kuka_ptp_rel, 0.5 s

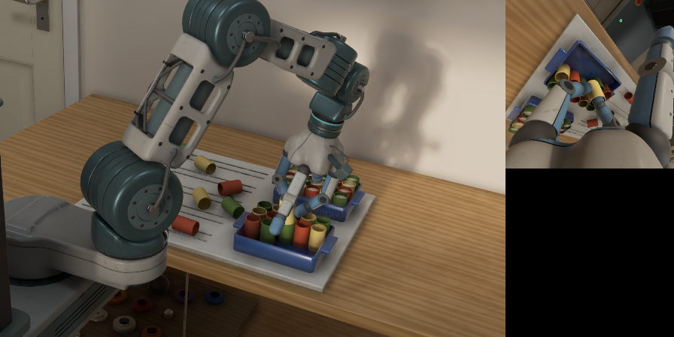R joints 89 -57 25 97 -18 65 -106, 405 -316 115, -4 18 -98, 2 98 18, 0, tips 0 -8 158, 120 0 142, 0 11 157, -120 0 142. Torso joints 536. Base. Camera -736 -620 764, 85 29 -44, 37 -93 9

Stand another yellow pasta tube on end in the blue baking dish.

PTP_REL {A1 -0.54, A2 3.68, A3 4.32, A4 -0.95, A5 -5.36, A6 -1.54, A7 1.08}
GRIP(0.1)
